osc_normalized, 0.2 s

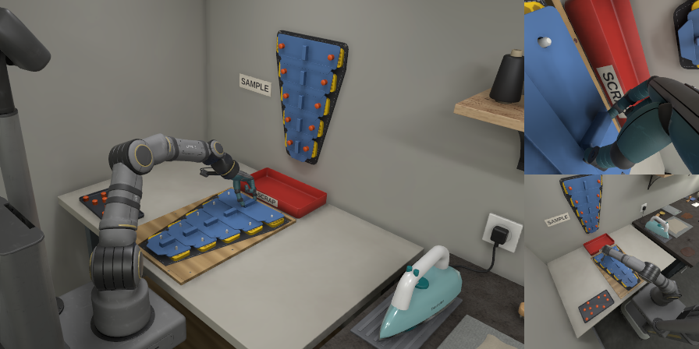R 603 114 40, -1 -40 -92, 100 -2 0, 28, tips 13 10 105, 13 64 105, 6 38 53. Base. Camera -379 -830 809, 66 60 -44, 69 -73 4

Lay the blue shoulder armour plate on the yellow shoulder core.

[0.001, 0.000, -0.003, 0.000, 0.000, 0.000, 0.68, 0.003, -0.016, 0.000, 0.001, 0.018, 0.001, 0.000, 0.000, 0.000, 0.000, 0.000, 0.000]
